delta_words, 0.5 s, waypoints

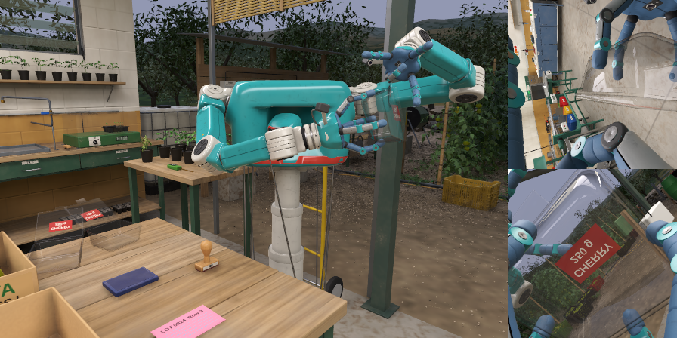R 268 60 794, 96 -25 -15, 25 97 -4, 96, tips 0 -62 123, 61 0 124, 0 47 123, -59 0 124. L 309 -32 820, -51 43 -75, -44 61 66, 61, tips 0 -23 87, 80 0 121, 0 -97 107, -76 0 122. Camera 451, 0 21 98, 100 0 0

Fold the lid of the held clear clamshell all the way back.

R right 0 tipaway 0 close 15t500545494i440504485m500446475r559504484 L left 1 down 1 tipaway 0 close 1t500500500i504500497m500500499r506500501
